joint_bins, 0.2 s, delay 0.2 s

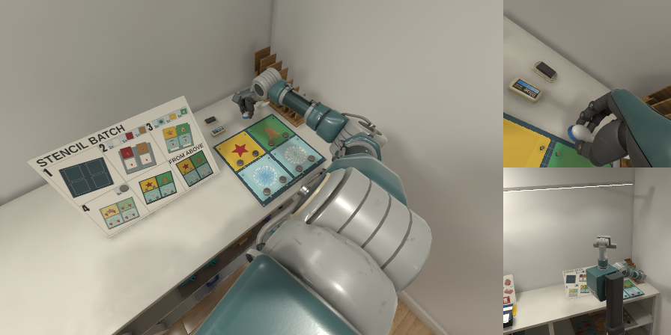R joints 10 59 -4 80 49 -54 14, 533 -533 91, 0 -1 -100, 95 -30 1, 15, tips 14 28 125, 26 58 126, 6 59 125, -10 43 56, -22 42 51. Torso joints 764. Base. Head -49 57. Camera 99 -59 672, 36 -41 -84, -76 -66 0

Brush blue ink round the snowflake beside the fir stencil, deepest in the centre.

78 108 183 152 132 122 105 0 129 129 128 128 127 128 128 128 128 128 128 128 128 128 128 129 128 128 128 128 128
